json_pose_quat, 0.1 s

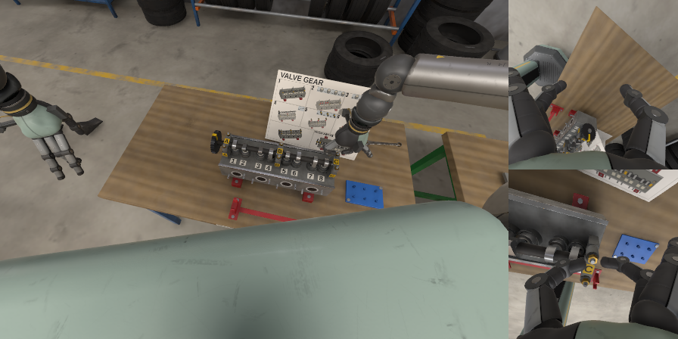R 428 -347 191, -1 0 -100, -2 -100 0, 19, tips 0 -19 129, 23 103 129, 0 18 130, -23 102 129. L 490 452 315, 0 1 -100, 99 16 0, 83, tips 0 52 145, 23 -102 130, 0 -49 146, -23 -102 129. Base. Camera 117 -8 784, 44 -6 -90, -13 -99 0
{"right": {"position": [0.428, -0.347, 0.191], "rotation": [0.001, 1.000, -0.012, -0.005], "gripper": 0.019, "thumb": [0.000, -0.019, 0.129], "index": [0.023, 0.103, 0.129], "middle": [0.000, 0.018, 0.130], "ring": [-0.023, 0.102, 0.129]}, "left": {"position": [0.490, 0.452, 0.315], "rotation": [0.003, -0.648, -0.762, -0.001], "gripper": 0.083, "thumb": [0.000, 0.052, 0.145], "index": [0.023, -0.102, 0.130], "middle": [0.000, -0.049, 0.146], "ring": [-0.023, -0.102, 0.129]}, "base": [0.000, 0.000, 0.000]}

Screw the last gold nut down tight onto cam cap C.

{"right": {"position": [0.428, -0.346, 0.191], "rotation": [-0.002, 0.980, 0.201, -0.005], "gripper": 0.017, "thumb": [0.000, -0.017, 0.129], "middle": [0.000, 0.016, 0.130], "ring": [-0.023, 0.102, 0.130]}, "left": {"gripper": 0.084, "ring": [-0.023, -0.102, 0.130]}}
